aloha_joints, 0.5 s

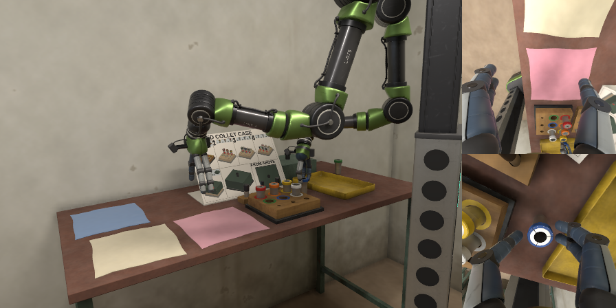R joints -17 -11 98 40 -80 97, 367 -62 70, 0 0 -100, 9 -100 0, 51, tips 0 -35 145, 12 33 147, -12 34 146. L joints 43 11 95 38 -93 111, 467 492 193, 0 0 -100, 85 -53 0, 126, tips 0 75 145, 12 -74 147, -12 -74 147. Torso joints 832. Base. Camera -179 1237 474, 56 -80 -20, -82 -57 -4
[0.757, 0.188, 1.652, 0.669, -1.616, 1.936, 1.00, 0.000, 0.075, 0.145, 0.012, -0.074, 0.147, -0.012, -0.074, 0.147, -0.291, -0.196, 1.716, 0.693, -1.402, 1.686, 0.41, 0.000, -0.035, 0.145, 0.012, 0.033, 0.147, -0.012, 0.034, 0.146, 0.832, 0.000, 0.000, 0.000]

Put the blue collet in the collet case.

[0.757, 0.188, 1.652, 0.669, -1.616, 1.936, 1.00, 0.000, 0.075, 0.145, 0.012, -0.074, 0.147, -0.012, -0.074, 0.147, -0.291, -0.193, 1.685, 0.696, -1.379, 1.668, 0.41, 0.000, -0.035, 0.145, 0.012, 0.034, 0.147, -0.012, 0.034, 0.147, 0.832, 0.000, 0.000, 0.000]
